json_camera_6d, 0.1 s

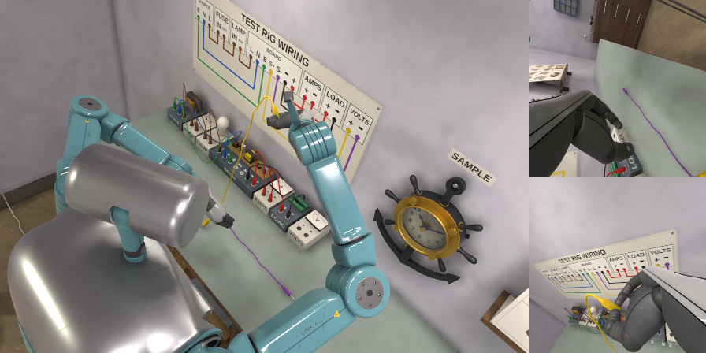R 24 -134 956, -70 -15 70, 70 -29 65, 1, tips 18 34 106, 19 56 108, 7 45 64. L -117 123 1229, 30 32 90, -66 -61 44, 16, tips 15 -25 125, 15 -69 126, 6 -44 74. Base. Camera 1136, 13 -67 -73
{"right": {"position": [0.024, -0.134, 0.956], "rotation": [-0.106, -0.945, -0.311, 0.705, -0.291, 0.647], "gripper": 0.001, "thumb": [0.018, 0.034, 0.106], "index": [0.019, 0.056, 0.108], "middle": [0.007, 0.045, 0.064]}, "left": {"position": [-0.117, 0.123, 1.229], "rotation": [-0.686, 0.727, -0.024, -0.661, -0.609, 0.439], "gripper": 0.016, "thumb": [0.015, -0.025, 0.125], "index": [0.015, -0.069, 0.126], "middle": [0.006, -0.044, 0.074]}, "base": [0.000, 0.000, 0.000]}

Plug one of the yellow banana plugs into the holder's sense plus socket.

{"right": {"position": [0.026, -0.146, 0.945], "rotation": [-0.095, -0.942, -0.322, 0.706, -0.292, 0.645], "gripper": 0.000, "thumb": [0.018, 0.037, 0.105], "index": [0.019, 0.053, 0.106], "middle": [0.007, 0.045, 0.064]}, "left": {"position": [-0.117, 0.123, 1.229], "rotation": [-0.686, 0.727, -0.024, -0.661, -0.608, 0.440], "gripper": 0.016, "thumb": [0.015, -0.024, 0.125], "index": [0.015, -0.068, 0.125], "middle": [0.006, -0.044, 0.073]}, "base": [0.000, 0.000, 0.000]}
